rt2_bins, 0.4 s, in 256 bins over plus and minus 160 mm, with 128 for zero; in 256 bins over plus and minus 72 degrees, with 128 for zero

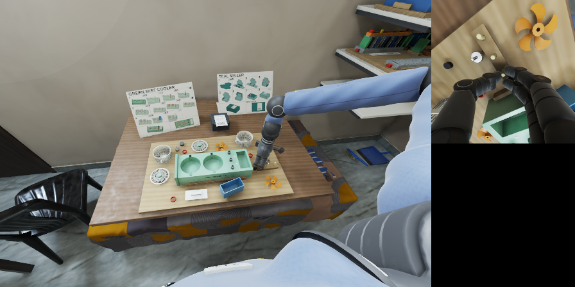R 572 -425 862, 0 0 -100, -70 71 0, 0, tips 0 -13 177, 15 11 179, -15 10 179. Base. Head -18 47. Camera 132 -33 1597, 65 -20 -73, -30 -95 0

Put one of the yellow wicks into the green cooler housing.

0 128 129 146 128 128 128 255 128 130 126 128 127 126 128 127 126 128 128 128 128 128
